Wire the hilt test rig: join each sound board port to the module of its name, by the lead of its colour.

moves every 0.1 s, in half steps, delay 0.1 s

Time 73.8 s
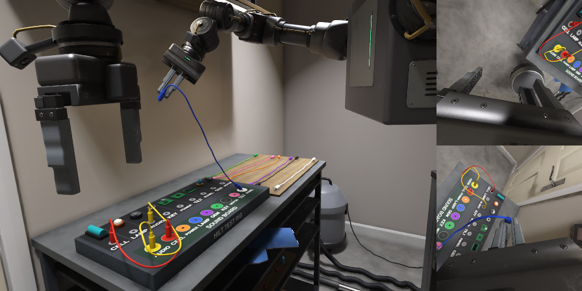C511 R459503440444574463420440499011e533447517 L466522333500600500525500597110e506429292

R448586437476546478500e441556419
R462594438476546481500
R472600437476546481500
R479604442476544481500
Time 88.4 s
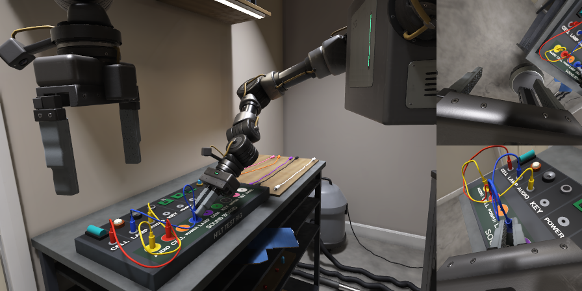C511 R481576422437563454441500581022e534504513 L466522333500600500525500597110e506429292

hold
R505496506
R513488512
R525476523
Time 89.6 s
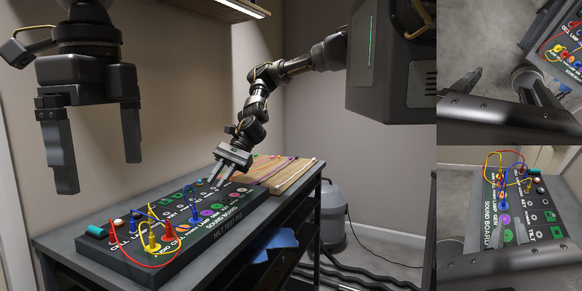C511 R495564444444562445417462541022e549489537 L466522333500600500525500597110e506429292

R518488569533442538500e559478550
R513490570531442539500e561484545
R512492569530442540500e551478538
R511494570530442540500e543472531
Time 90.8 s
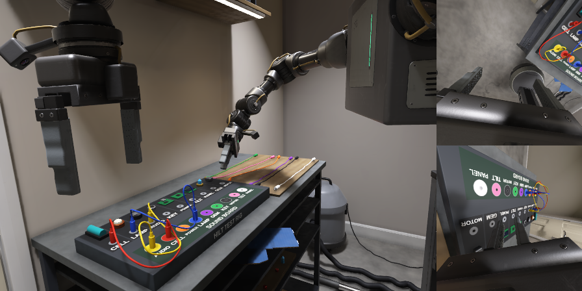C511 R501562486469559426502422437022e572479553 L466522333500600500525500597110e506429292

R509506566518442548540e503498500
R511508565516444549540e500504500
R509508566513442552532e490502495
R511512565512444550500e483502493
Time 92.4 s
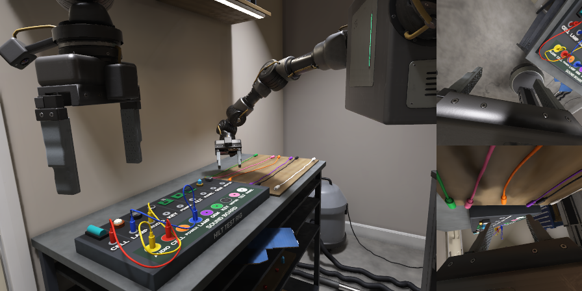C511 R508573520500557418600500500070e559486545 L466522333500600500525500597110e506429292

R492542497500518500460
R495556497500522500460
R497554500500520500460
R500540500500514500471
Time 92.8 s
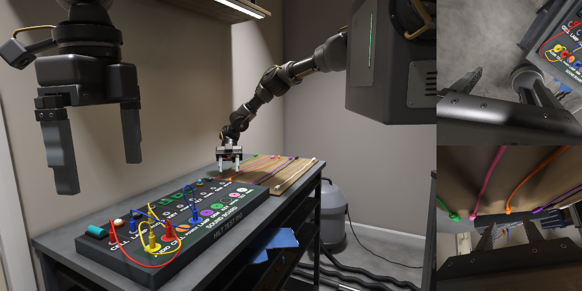C511 R507582519490557419599500488040e562494545 L466522333500600500525500597110e506429292

R500526500
R499514498
R499510498
hold
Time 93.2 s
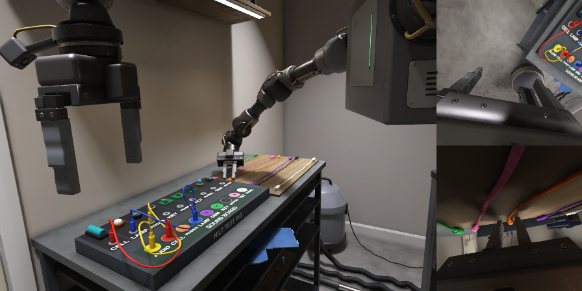C511 R507586519488557419599500485025e562498544 L466522333500600500525500597110e506429292

R501502502
hold
R501502502502500499475
hold
hold
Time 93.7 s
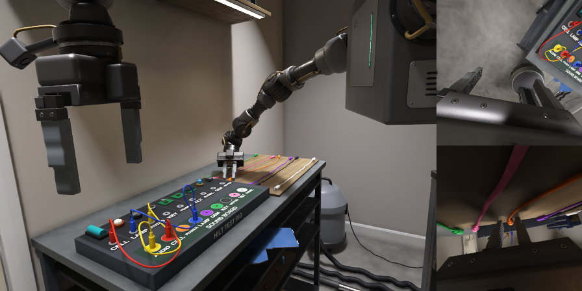C511 R507586519488557419599500485015e562497544 L466522333500600500525500597110e506429292

R502502499500500500500
hold
hold
R502490499
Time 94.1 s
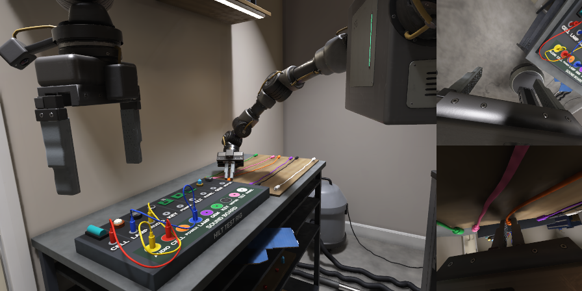C511 R507586519487557419599500485011e563498544 L466522333500600500525500597110e506429292

R500478497500502497500
R496460495500512487500
R492450491499524474500
R484440482499538462500
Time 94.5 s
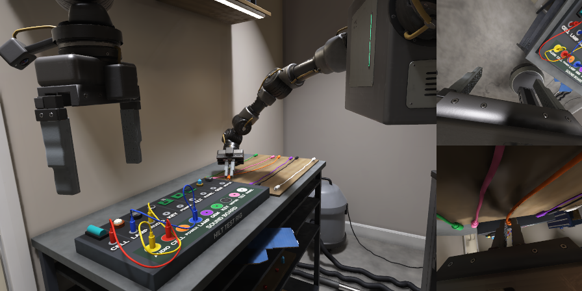C511 R506581518486558420598494480011e565491547 L466522333500600500525500597110e506429292

R479440473496548453500
R474444464495554449500
R472452458494556450500
R469460455492556451500
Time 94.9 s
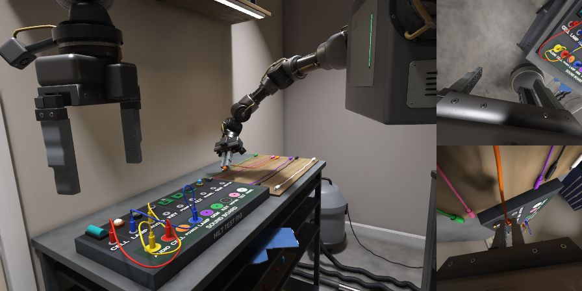C511 R502570513479562424579464450011e570483552 L466522333500600500525500597110e506429292

R468466451489556451500
R465472448489556451500
R466478445489558451500
R466482445488558452500
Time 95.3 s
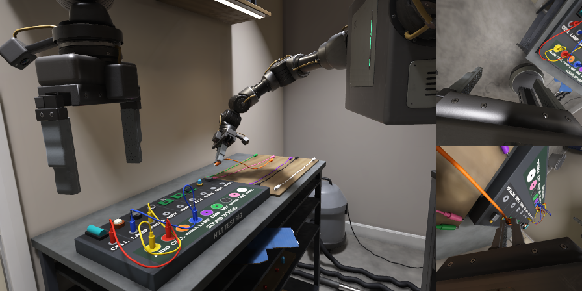C511 R495563503472565429538440430011e571483552 L466522333500600500525500597110e506429292

R467486444486560454500
R467488444485560455500
R467492441485560455500
R469496440483560456500
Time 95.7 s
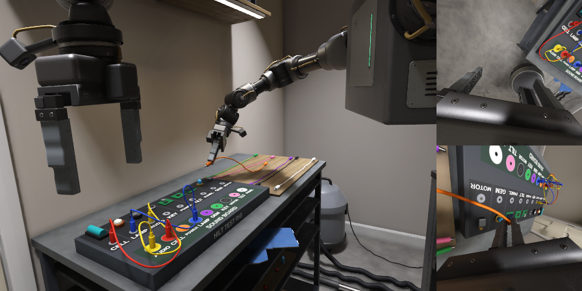C511 R489561492466569436487429431010e568485550 L466522333500600500525500597110e506429292

R469496442482562458500
R470498441482562458500
R470496441482562460500
R472500440482562460500
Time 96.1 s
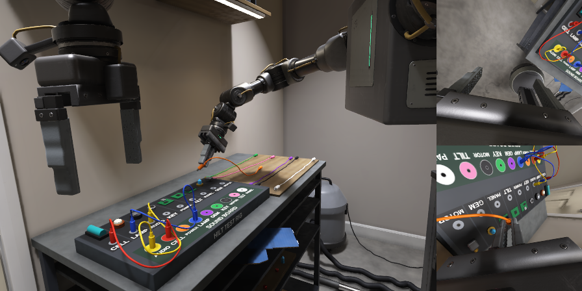C511 R482560480461572443441433455010e561489546 L466522333500600500525500597110e506429292

R473500439480562462500e457512469
R472502437479564463500e452512463
R472504437479564463500
R472506437477564464500
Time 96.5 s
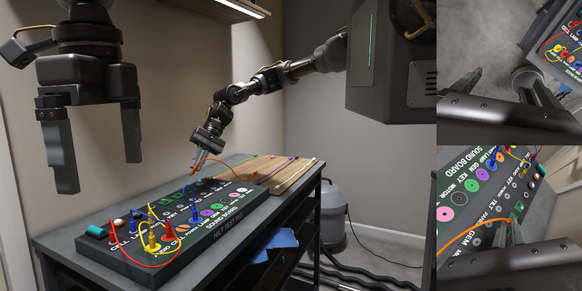C511 R477561467457576451414449496010e552492538 L466522333500600500525500597110e506429292

R473508439477564467500
R475514437477566467500
R475520437477566467500
R478526445475566468500
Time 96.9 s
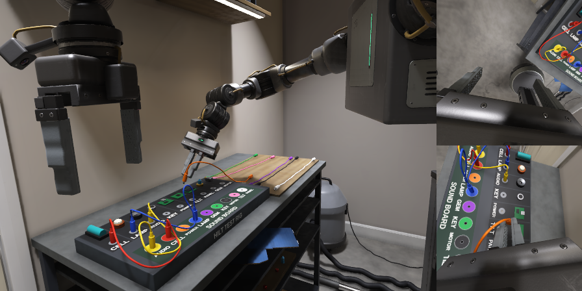C511 R471563455455579458413472542010e543498528 L466522333500600500525500597110e506429292

R483532456476564473500
R493534474479556476500e481528463
R498528486484544482500
R500518497491524489500
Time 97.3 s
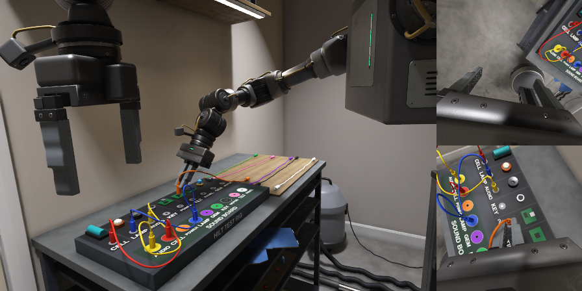C511 R468569447454581465435496576010e538504520 L466523333500600500525500597110e506429292

R502512499
hold
R502502499500500500500
hold
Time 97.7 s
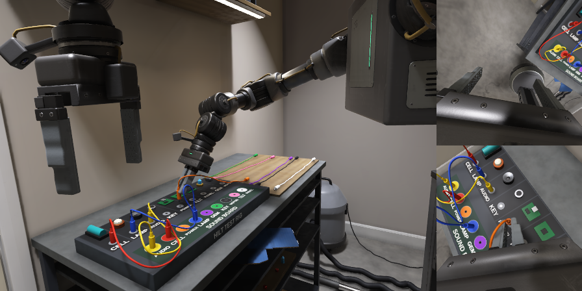C511 R468571447454582466441500581010e538505519 L466522333500600500525500597110e506429292

hold
R501508502
R501516502
R503518503
R501514502
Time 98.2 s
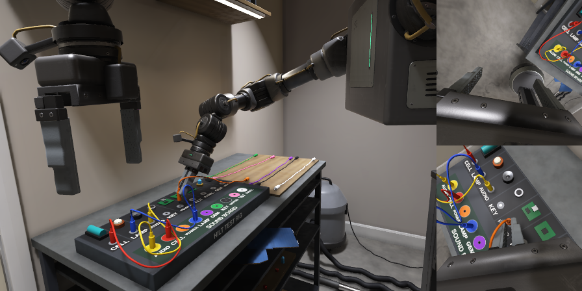C511 R469573447454582466441500580010e539506519 L466522333500600500525500597110e506429292

R500514500
R500514500
R500516500
R500516500
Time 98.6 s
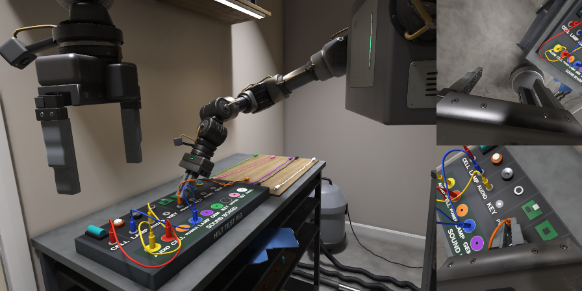C511 R469575447453581466441500581010e540508519 L466522333500600500525500597110e506429292

hold
R500514500
hold
hold
R501528502
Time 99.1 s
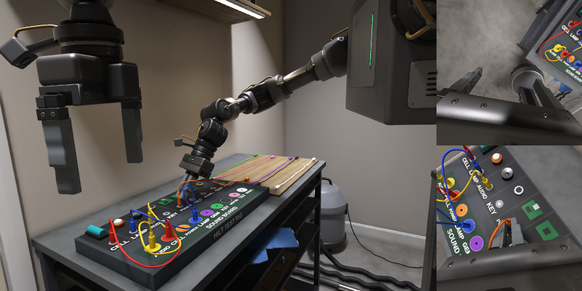C511 R469575447453581466441500581010e540508519 L466522333500600500525500597110e506429292

R504542502
R505546503
R505548503
hold
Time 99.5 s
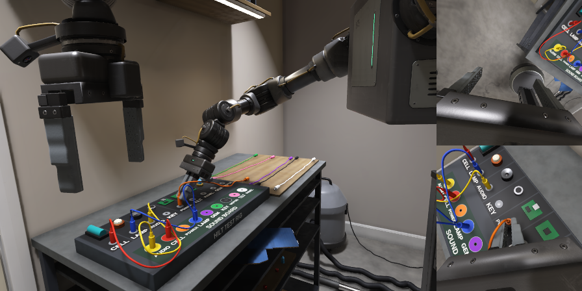C511 R469576447450579465441499581011e541510519 L467522333499600500525500597110e506429292

R504544502
hold
hold
R503522500
